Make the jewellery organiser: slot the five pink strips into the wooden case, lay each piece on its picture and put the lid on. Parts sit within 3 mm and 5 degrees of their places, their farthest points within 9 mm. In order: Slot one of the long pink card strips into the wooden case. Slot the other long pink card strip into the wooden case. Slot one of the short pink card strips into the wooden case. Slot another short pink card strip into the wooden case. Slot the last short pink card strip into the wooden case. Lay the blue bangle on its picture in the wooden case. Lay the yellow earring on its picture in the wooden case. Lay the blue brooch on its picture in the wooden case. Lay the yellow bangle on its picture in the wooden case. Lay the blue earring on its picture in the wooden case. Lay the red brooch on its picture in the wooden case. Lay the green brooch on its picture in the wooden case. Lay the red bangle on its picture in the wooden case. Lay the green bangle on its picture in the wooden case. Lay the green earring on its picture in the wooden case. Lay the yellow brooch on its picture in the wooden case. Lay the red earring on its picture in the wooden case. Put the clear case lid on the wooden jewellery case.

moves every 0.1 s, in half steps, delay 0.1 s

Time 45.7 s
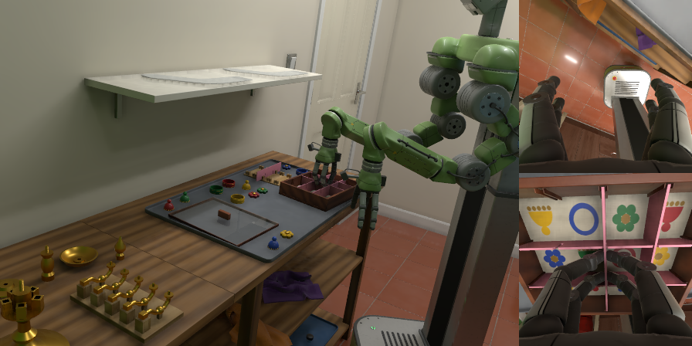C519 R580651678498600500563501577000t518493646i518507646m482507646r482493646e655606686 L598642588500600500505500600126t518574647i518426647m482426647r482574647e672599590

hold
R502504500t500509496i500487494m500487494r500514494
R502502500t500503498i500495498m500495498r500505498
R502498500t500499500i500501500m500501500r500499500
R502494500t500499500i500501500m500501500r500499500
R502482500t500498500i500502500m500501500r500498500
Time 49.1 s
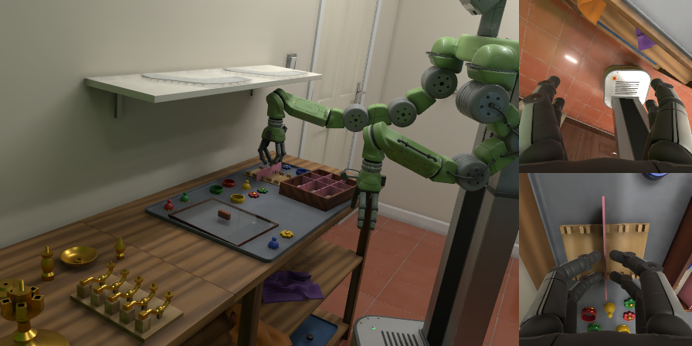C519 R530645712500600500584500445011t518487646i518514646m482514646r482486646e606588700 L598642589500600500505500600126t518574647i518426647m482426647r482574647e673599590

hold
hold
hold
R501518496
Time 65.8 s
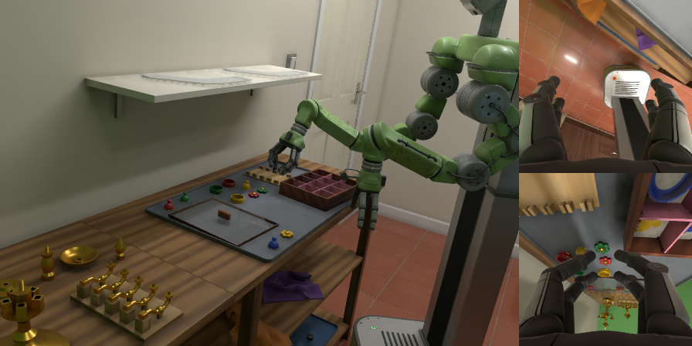C519 R534639676460586468575511434026t518479646i518521646m482521646r482479646e632612691 L598642588500600500505500600126t518574647i518426647m482426647r482574647e672599590

R466498494496538499500
R466498496496538499500
R466500496496540499500
R464498496496540501500
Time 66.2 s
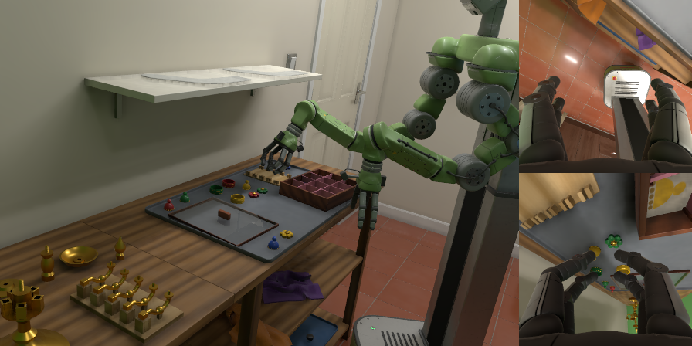C519 R527639676453585478554508416026t518479646i518521646m482521646r482479646e629611689 L598642588500600500505500600126t518574647i518426647m482426647r482574647e672599590

R466498494496538501500
R466500496496538501500
R464498496496538501500
R466500494496540501500
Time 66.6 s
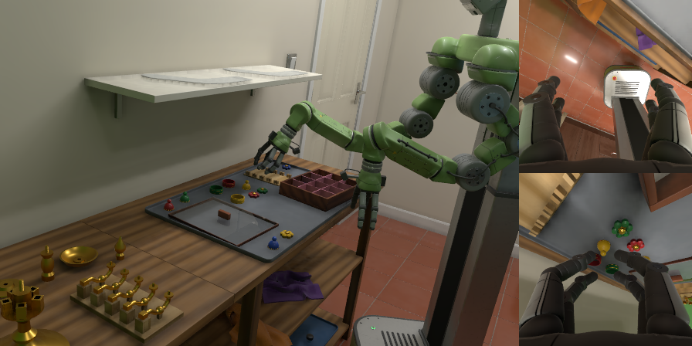C519 R519639675448585489529505404026t518479646i518521646m482521646r482479646e625609686 L598642588500600500505500600126t518574647i518426647m482426647r482574647e672599590

R466498494496540501500
R466498494496538501500
R464496496497538504500
R468498497497538504500
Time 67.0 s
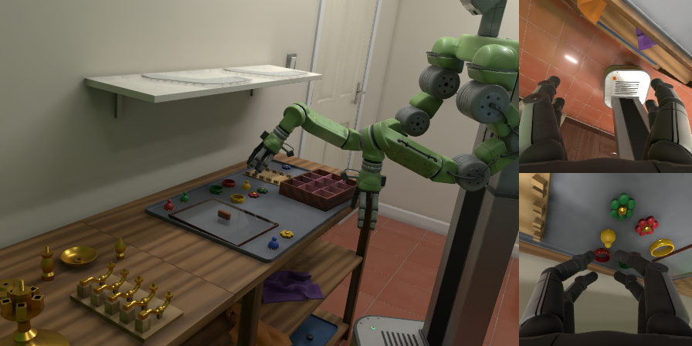C519 R511639674447585501502502400026t518479646i518521646m482521646r482479646e619605682 L598642588500600500505500600126t518574647i518426647m482426647r482574647e672599590

R472502497498534502500
R480508497498524502500
R488516498498514502500
R498514500
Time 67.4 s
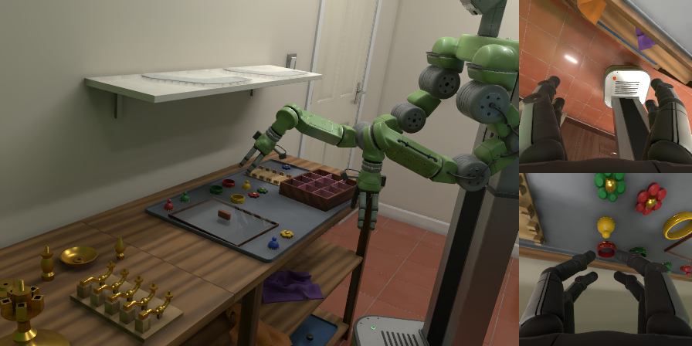C519 R505640674447584512479500402026t518479646i518521646m482521646r482479646e613600679 L598642588500600500505500600126t518574647i518426647m482426647r482574647e672599590

hold
hold
R502498500
R502502500
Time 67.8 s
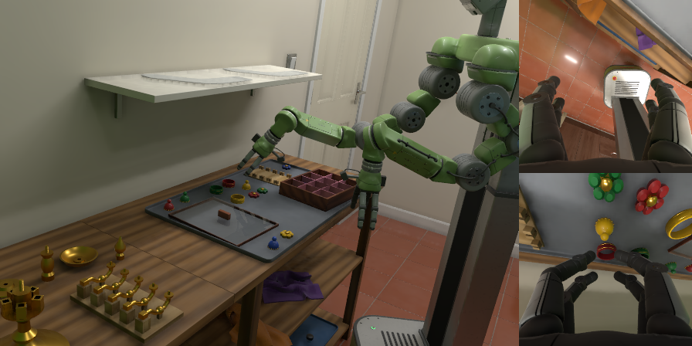C519 R504642674447584513476500403026t518479646i518521646m482521646r482479646e613600678 L598642588500600500505500600126t518574647i518426647m482426647r482574647e673599590

R500516500
R502532500
R502538500
R502532500t500502500i500498500m500498500r500502500
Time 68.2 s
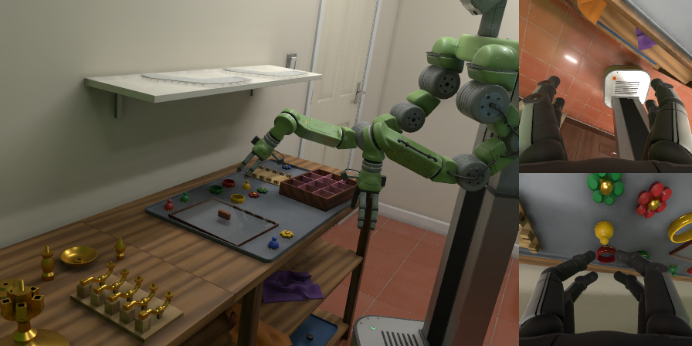C519 R504646674447584513476500403026t518479646i518521646m482521646r482479646e613601678 L598642588500600500505500600126t518574647i518426647m482426647r482574647e672599590

R502520500t500507500i500492500m500492500r500508500
R502510500t500501500i500498500m500499500r500501500
R502504500t500504499i500493498m500493498r500507498
R502502500t500502500i500497500m500497500r500503500
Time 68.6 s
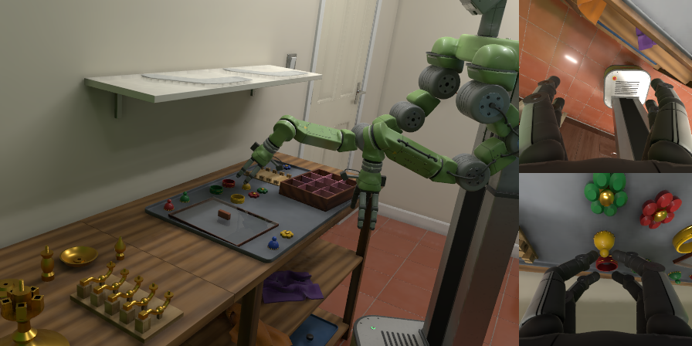C519 R504651674447584513476500403017t518483646i518516647m482516646r482484646e614602678 L598642588500600500505500600126t518574647i518426647m482426647r482574647e672599590

Ri500496501
Rt500503501i500497501m500498501r500502501
Rt500503501m500497501r500503501
Rt500502500m500500501r500500501
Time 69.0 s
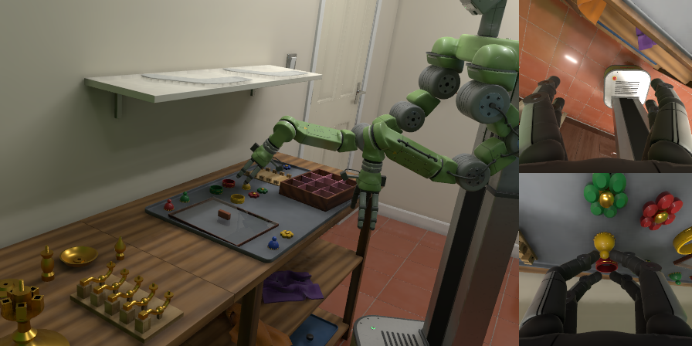C519 R504651674447584513476500403012t518485646i518513647m482513646r482487646e614602678 L598642588500600500505500600126t518574647i518426647m482426647r482574647e672599590

R504496503t500502498i500494497m500496498r500504498
R504478503t500505497i500489495m500491495r500509495
R506454501t500508496i500486494m500488494r500512494
R521430497500498498500i500488495
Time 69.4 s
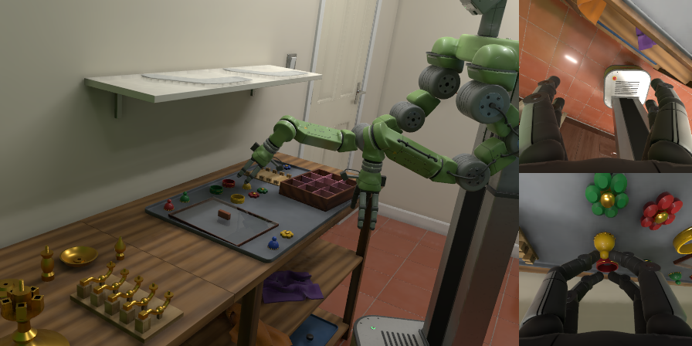C519 R504650674447584513476500403009t518486646i518511646m482509645r482491645e614602679 L598642588500600500505500600126t518574647i518426647m482426647r482574647e672599590

R543426495501494496500
R576446492499492494500m500494498r500506498
R603476491497490491500
R615496491497488491500
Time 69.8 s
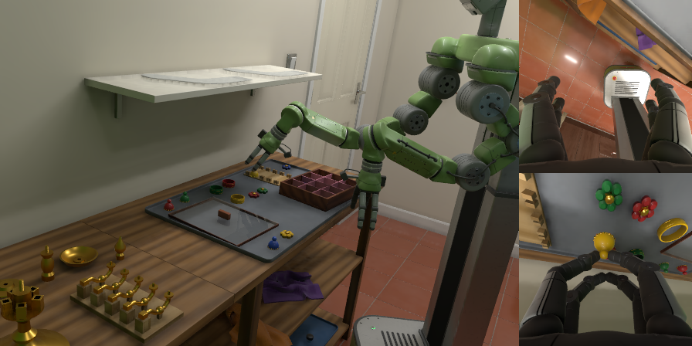C519 R512637673448585511480500402008t518486646i518510646m482506644r482494644e619604679 L598642588500600500505500600126t518574647i518426647m482426647r482574647e672599590

R615500491499488492500
R611502490499488492500
R603502491500488490500
R580500493499492492500
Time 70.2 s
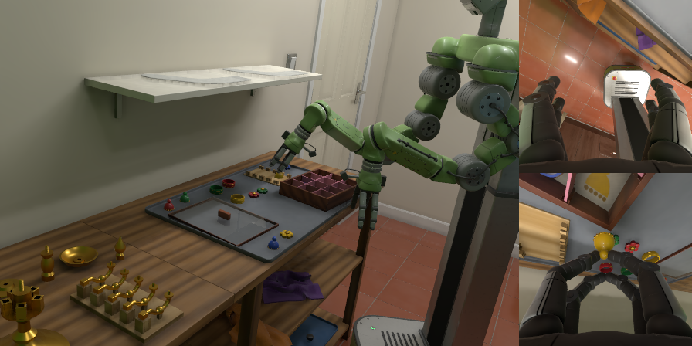C519 R535636671451587506488500401008t518486646i518510646m482506644r482494644e635613681 L598642588500600500505500600126t518574647i518426647m482426647r482574647e672599590

R554500495501494494500
R529500497
hold
hold
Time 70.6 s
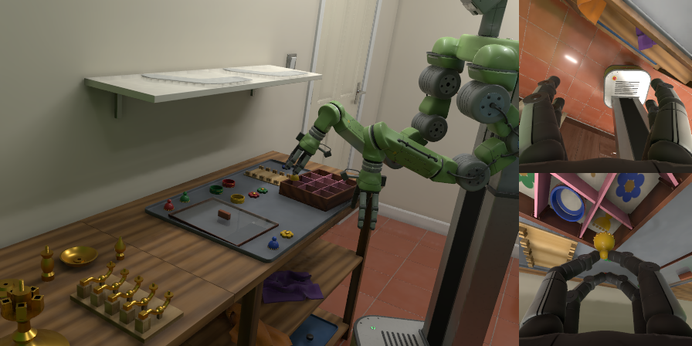C519 R547636669454589504493500400008t518486646i518510646m482506644r482494644e643616682 L598642588500600500505500600126t518574647i518426647m482426647r482574647e672599590

hold
hold
hold
R502522500
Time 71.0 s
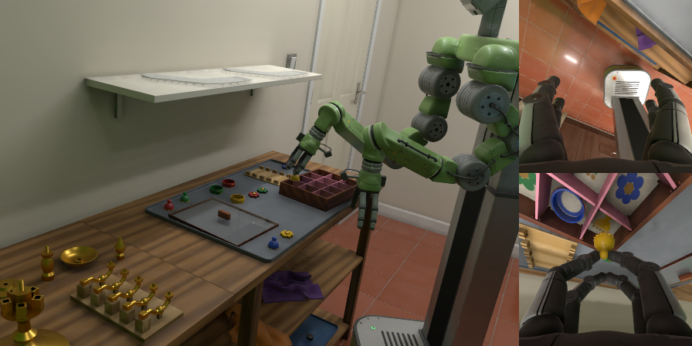C519 R548637669455589504493500400008t518486646i518510646m482506644r482494644e643616682 L598642588500600500505500600126t518574647i518426647m482426647r482574647e672599590

R502546500498500500500
R502554498
R500544500t500507498i500492497m500495498r500505498
R502530500t500502499i500497499m500498499r500502499
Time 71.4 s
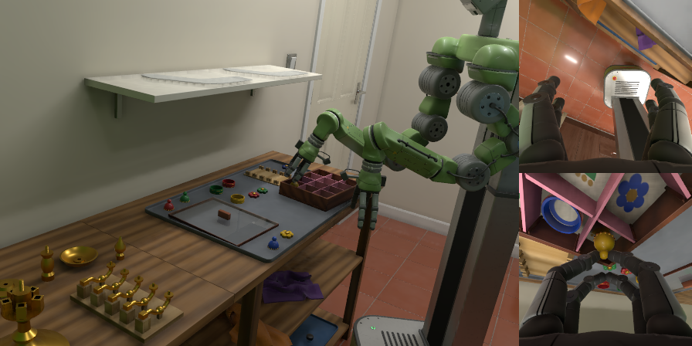C519 R547645669455589503493500400008t518486646i518510646m482506644r482494644e645618682 L598642588500600500505500600126t518574647i518426647m482426647r482574647e672599590

R502516500t500499500i500501500m500501500r500499500
R502506500t500498500i500501500
R502502500t500498500i500502500m500502500r500498500
Rm500502500r500498500
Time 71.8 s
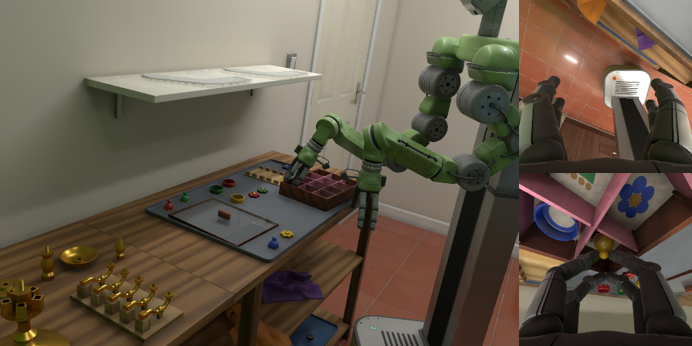C519 R547648669455589503493500400012t518484646i518512646m482508644r482493644e646619682 L598642588500600500505500600126t518574647i518426647m482426647r482574647e672599590

hold
Ri500503500m500505501r500495501
Ri500503500m500506501r500494501
R502496500m500506502r500494502
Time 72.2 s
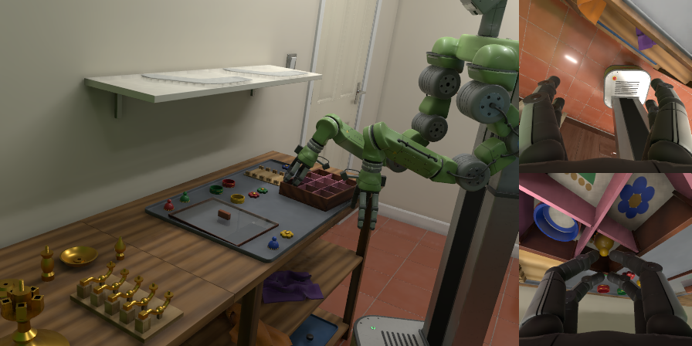C519 R547648669455589503493500400014t518484646i518514646m482511645r482490644e646619683 L598642588500600500505500600126t518574647i518426647m482426647r482574647e672599590

R502482500i500503500r500495501
R501468504t500497500i500505500m500505501r500494501
R500468526500494498500t500491501i500510501m500510501r500490501
R501478553501488496500t500488501i500512501m500513501r500487501
